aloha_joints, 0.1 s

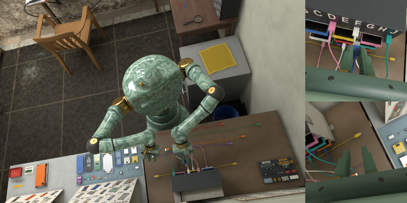R joints 138 47 -119 134 -131 104 -94, 449 -245 216, 40 -28 -87, -58 -81 -1, 25. L joints 126 5 -111 97 -126 67 -117, 559 -75 222, 60 -23 -77, -36 -93 0, 14. Torso joints 264. Base. Camera 727 -106 1577, -41 3 -91, 48 86 -18
[2.205, 0.092, -1.938, 1.701, -2.207, 1.169, -2.037, 0.13, 2.416, 0.817, -2.084, 2.339, -2.289, 1.810, -1.638, 0.23, 0.264, 0.000, 0.000, 0.000]

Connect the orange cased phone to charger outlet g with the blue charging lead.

[2.160, 0.003, -1.943, 1.598, -2.216, 1.156, -2.033, 0.00, 2.432, 0.850, -2.098, 2.362, -2.279, 1.831, -1.639, 0.23, 0.264, 0.000, 0.000, 0.000]
